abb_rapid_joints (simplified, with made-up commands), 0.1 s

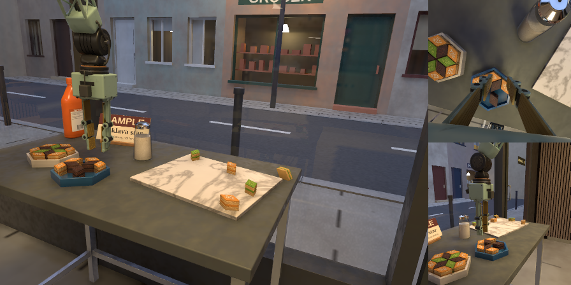R joints -15 34 113 1 34 4, 703 180 104, -1 1 -100, 17 -99 -1, 45. Torso joints 223. Base. Camera -41 -590 420, 88 39 -28, 42 -91 5
MoveAbsJ [-14.6,34.2,112.5,1.2,33.5,4.0], v10, fine, tool0;
g_MoveTo 45.4;
Set_torso [222.7];
Set_base [0.0,0.0,0.0];

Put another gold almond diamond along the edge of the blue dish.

MoveAbsJ [-10.3,34.9,110.6,0.0,34.6,-0.1], v400, fine, tool0;
g_MoveTo 45.3;
